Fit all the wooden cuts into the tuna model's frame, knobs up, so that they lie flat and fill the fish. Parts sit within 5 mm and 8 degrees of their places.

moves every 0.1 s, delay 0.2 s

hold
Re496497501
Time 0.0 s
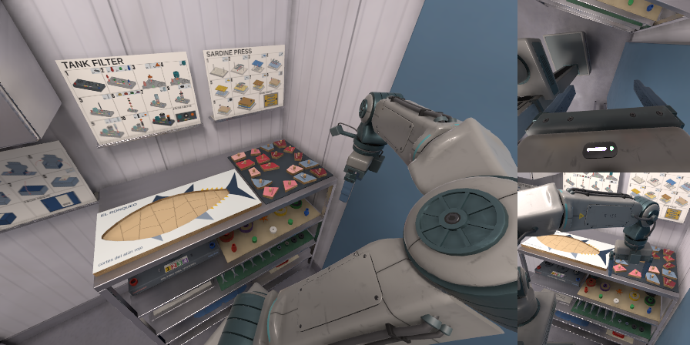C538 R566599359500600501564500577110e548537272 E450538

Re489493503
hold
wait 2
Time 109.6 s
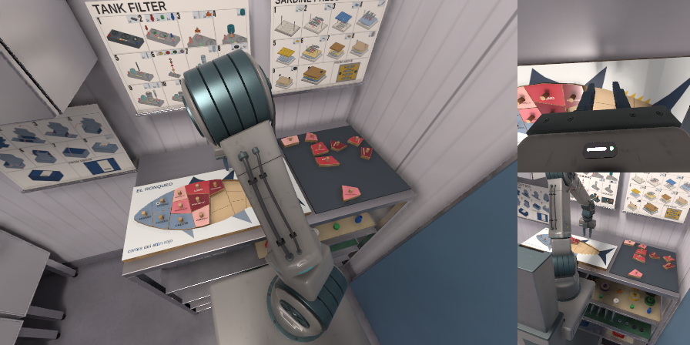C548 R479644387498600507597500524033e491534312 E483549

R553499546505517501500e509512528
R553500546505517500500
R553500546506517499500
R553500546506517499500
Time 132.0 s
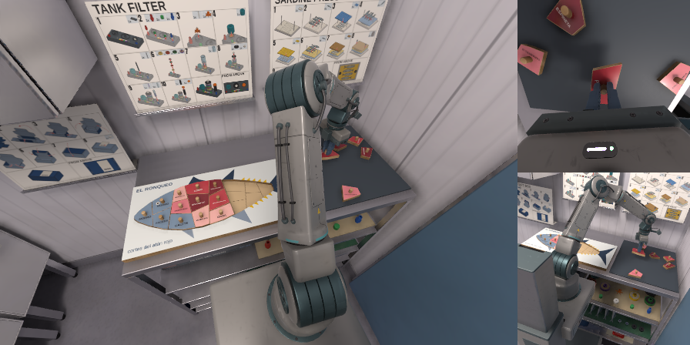C548 R566640401500600500555500417011e515544338 E483549

R465498488499469500500
R465499488499469500500
R465500489500469500500
R465500488500469501500
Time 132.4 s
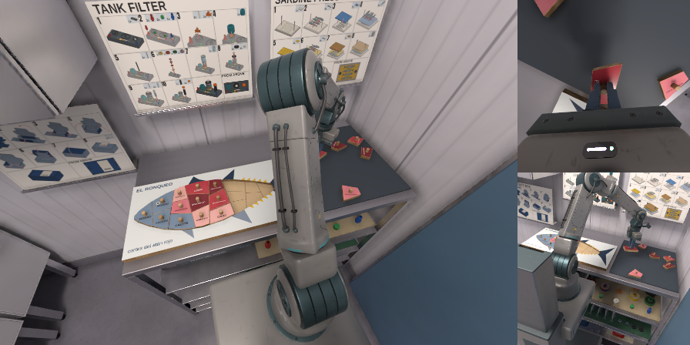C548 R551639396500600500586500450011e512537328 E483549

R465500488499469501500
R465500488500469500500
R466500488500470500500
R466499488500470500500
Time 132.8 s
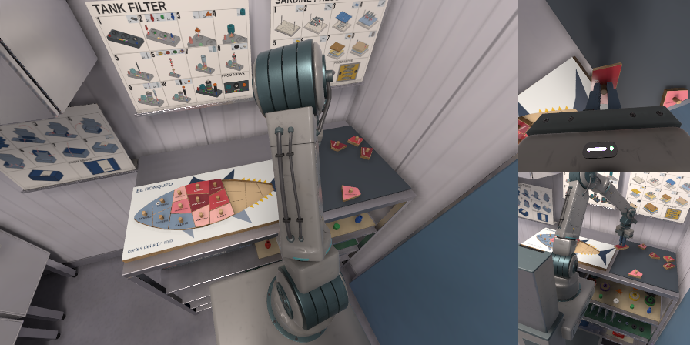C548 R536639391500600500600500493011e511532320 E483549

R466500489499469500500
R465500489500469500500
R465500488500469501500
R465499487500469501500
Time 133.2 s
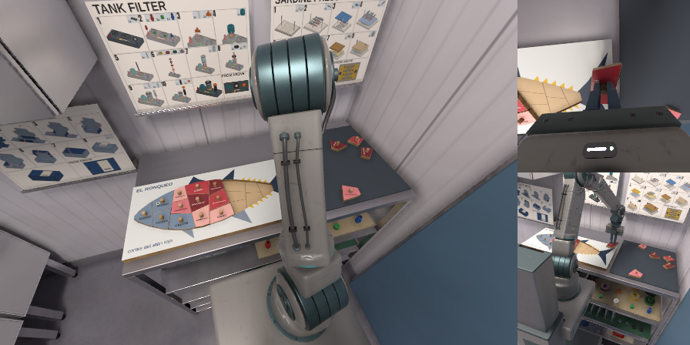C548 R522639386500600500592500538011e510529314 E483549

R465500488500469500500e494496489
R465500489500470500500
R465500488499470500500
R466500488500469500500
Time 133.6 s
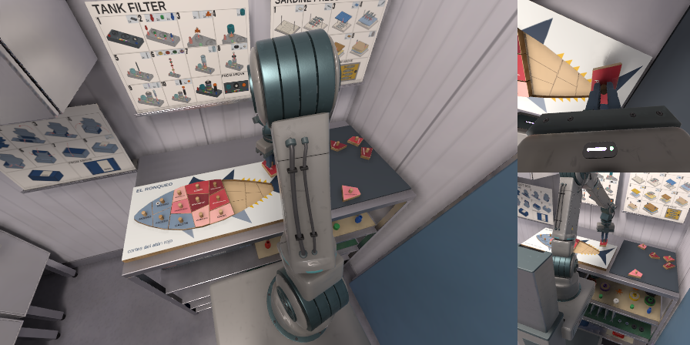C548 R507639381500600500566500576011e508527310 E483549

R466500488500469500500
R465499488500469500500
R466500489500470501500
R469502490500472501500
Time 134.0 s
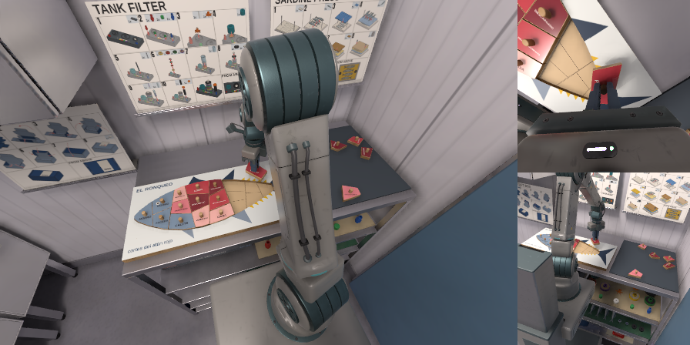C548 R492639376500600500526500597011e507527307 E483549

R473505491500476500500
R478509493500481500500
R483512494500486500500
R490513496500490500500
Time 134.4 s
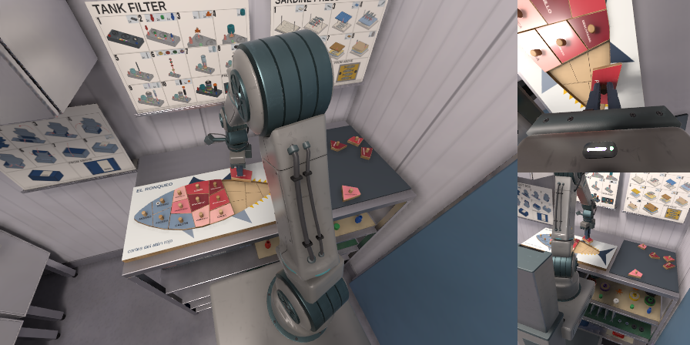C548 R479641371500600500487500599011e505527307 E483549

R494512498500494500500
R497508499
R499503499500499500500
hold
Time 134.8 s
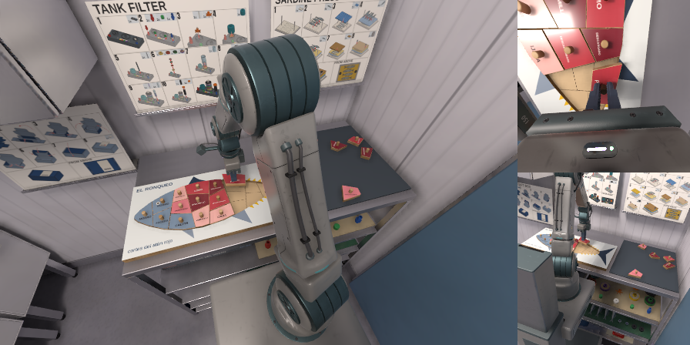C548 R475646370500600500474500597011e502529310 E483549

hold
R499504500
R499508499
R499510499
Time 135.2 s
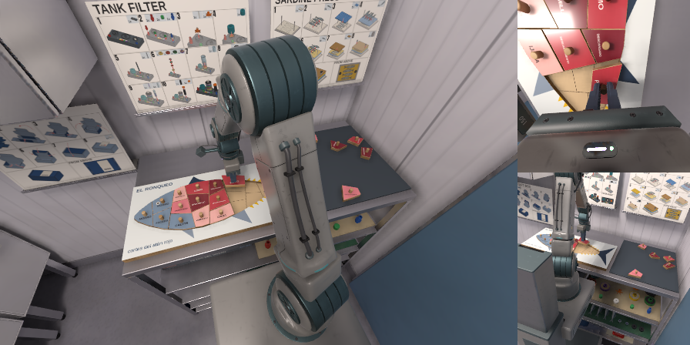C548 R475646370500600500473500596011e502529310 E483549

R500509499
R499509501
R498507502500499500500
R499505502
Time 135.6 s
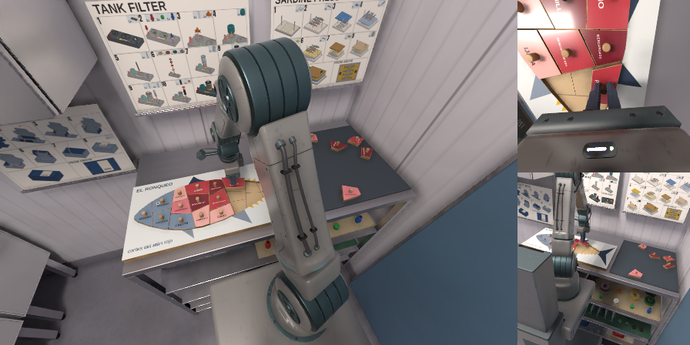C548 R475650369500600500473500596011e501530312 E483549

R500503500
hold
R500501500
hold
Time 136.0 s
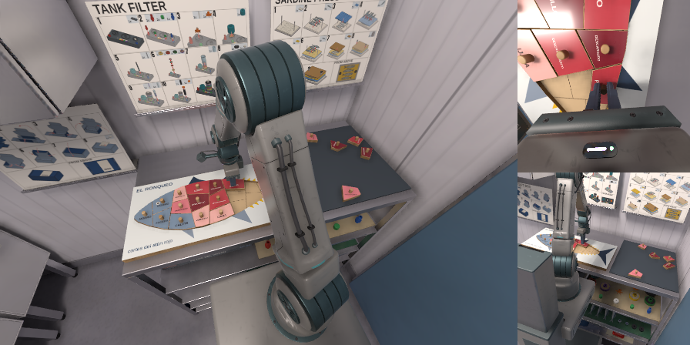C548 R474652370500600500473500596011e500531313 E483549

hold
R500500500500500500522
hold
hold
hold
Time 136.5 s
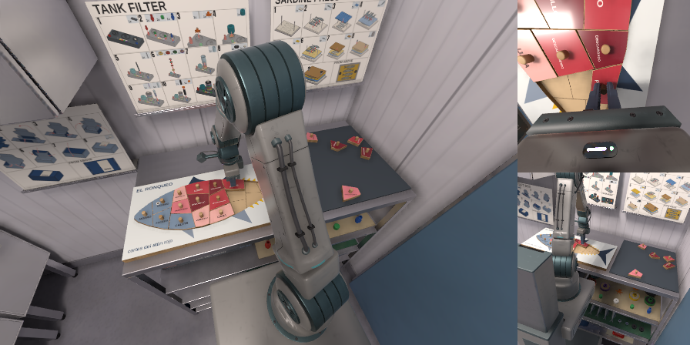C548 R474653370500600500472500596029e500531313 E483549

R501496500
R501488500
R503482503500501500500
R508482507500503501500
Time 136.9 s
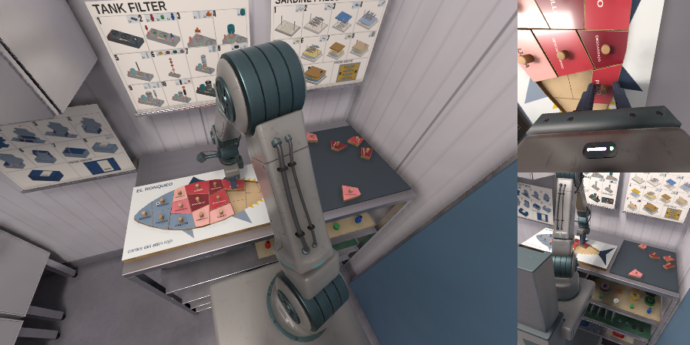C548 R474651370500600500472500596033e501530312 E483549

R516486514499507502500
R526490522499512502500e507500505
R536494529499516503500e508503511
R544498536500519504500
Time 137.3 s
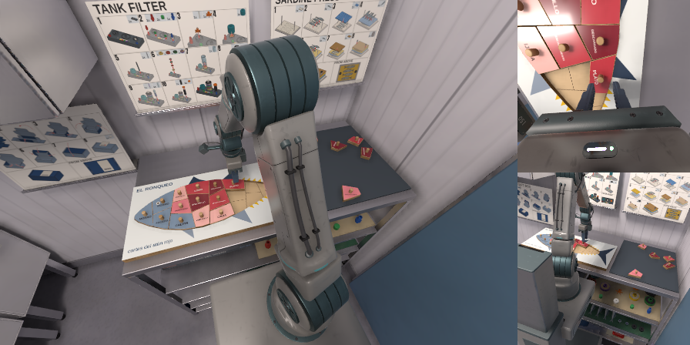C548 R479644374498600500480500598033e504529312 E483549

R550500541500522504500
R551500543500523504500
R550500543501522504500
R550500542502522504500
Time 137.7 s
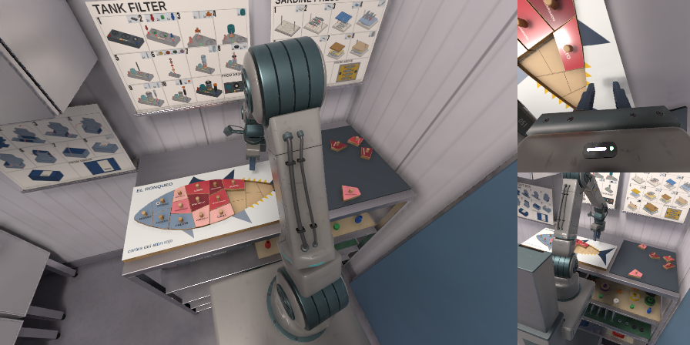C548 R498644390493600500509500600033e510533321 E483549

R551500542502522504500
R551500543502522504500
R551500543502522504500e517521528
R551500543503523504500
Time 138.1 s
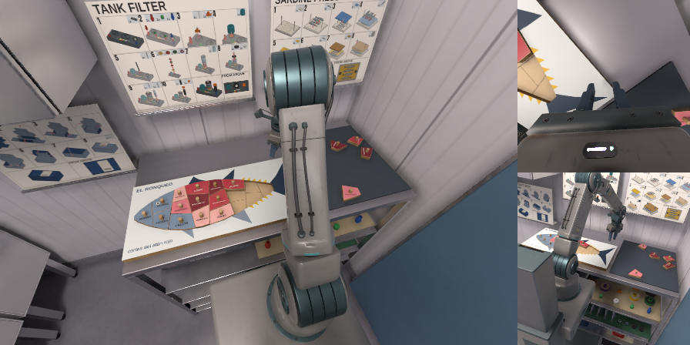C548 R520643408488599505540500591033e518540333 E483549

R550499543503523503500
R551499543503522503500
R548500541504521503500
R543500536504518502500
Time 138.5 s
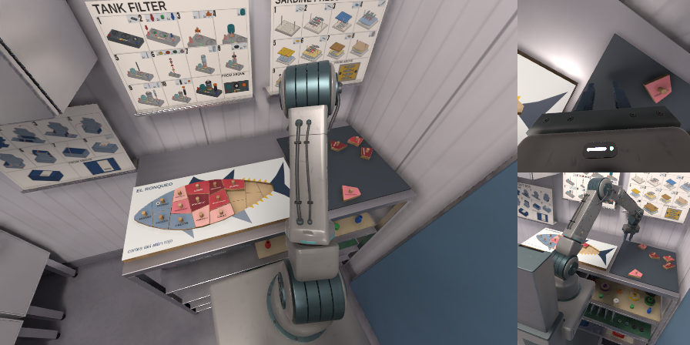C548 R541643427485598513568501573033e526550345 E483549

R534501528503514501500
R524504521502511501500
R517506515502508501500
R511505510502505500500
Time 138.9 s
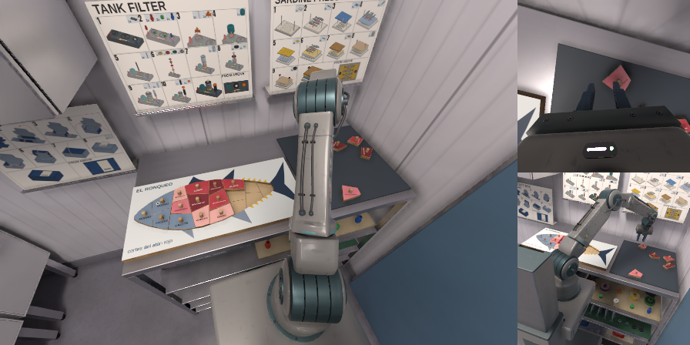C548 R558644441486597520584500554033e534561352 E483549

R506504505
hold
hold
hold
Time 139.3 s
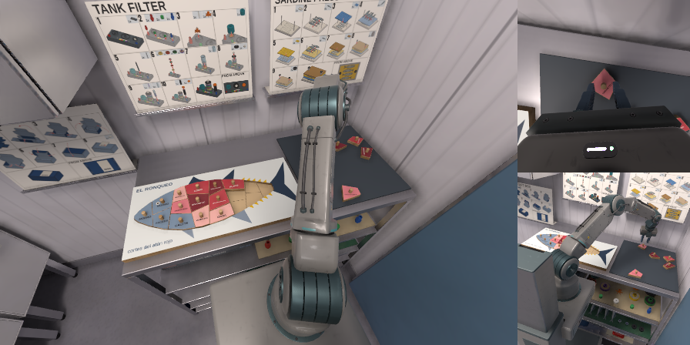C548 R562646444487597523587500549033e536564354 E483549

R499507499
R498513498
R498516498
R499513500
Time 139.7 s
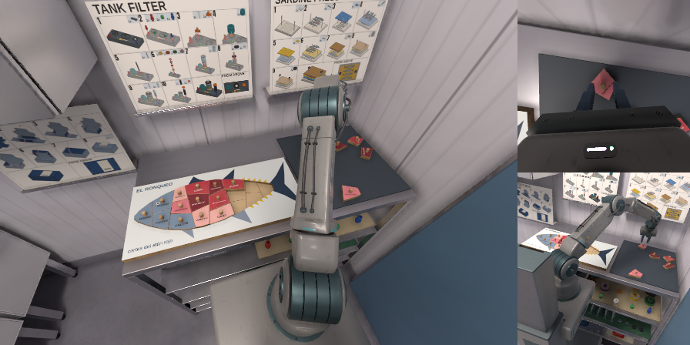C548 R562648444487597523587500549033e536564354 E483549

R500509500
R501504500500501500467
hold
R500500500500500500500
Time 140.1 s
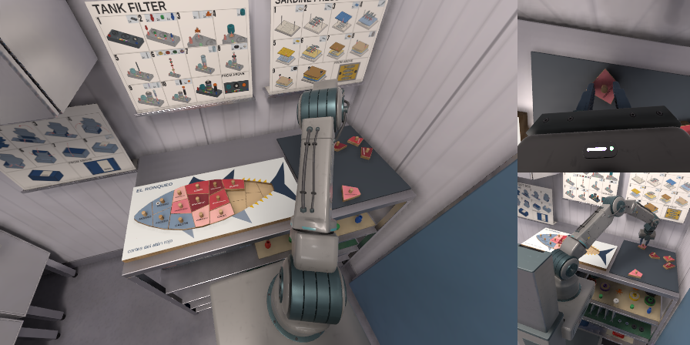C548 R562653444487597523587500549032e536565355 E483549

hold
R500498500
R500491500e496498499
R499484499
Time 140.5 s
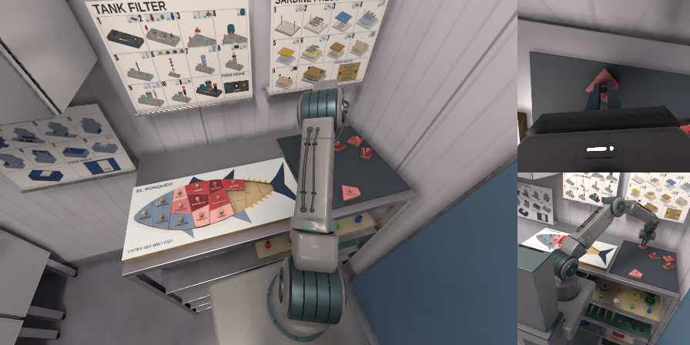C548 R562652444487597523587500549012e536565355 E483549

R496479496500501500500
R493477491500503500500
R485478482500506500500
R476482472500508500500
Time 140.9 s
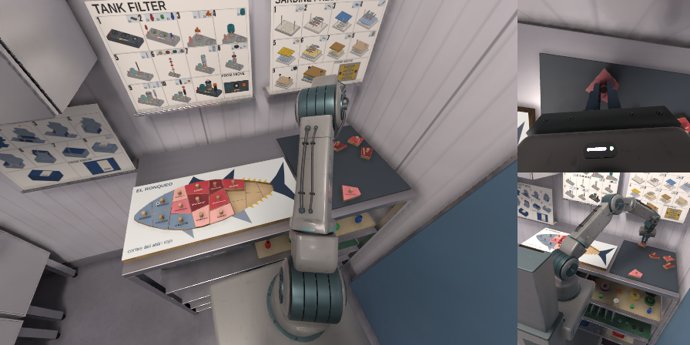C548 R560644442488597523588500547012e533560352 E483549

R467487462500512500500
R462492455499514500500
R459496451499515500500
R458499450499515500500
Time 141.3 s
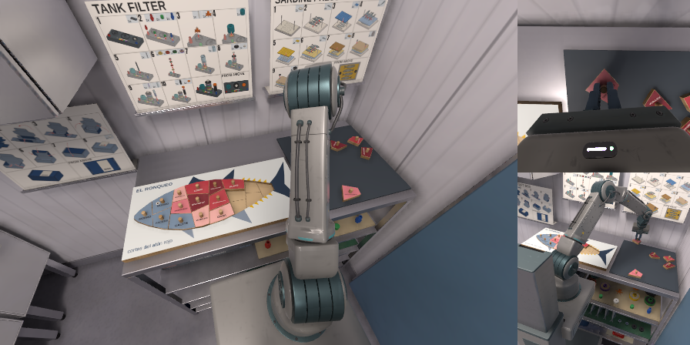C548 R547639427492596525595500532012e522544339 E483549

R458500450499516500500e469474459
R459500451499516500500e471478459
R458500451500515500500
R459500451500515500500
